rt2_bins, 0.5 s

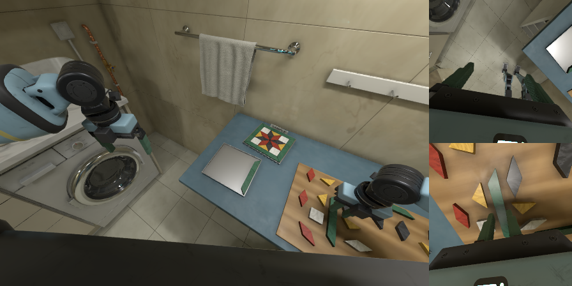R 347 -412 835, 0 -1 -100, -50 -87 1, 26. L 432 286 1011, 0 0 -100, 0 -100 0, 110. Base. Camera 170 5 1356, 66 4 -75, 7 -100 0

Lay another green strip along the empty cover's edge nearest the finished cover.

0 130 126 108 129 127 133 186 128 128 128 128 128 128 0 128 128 128
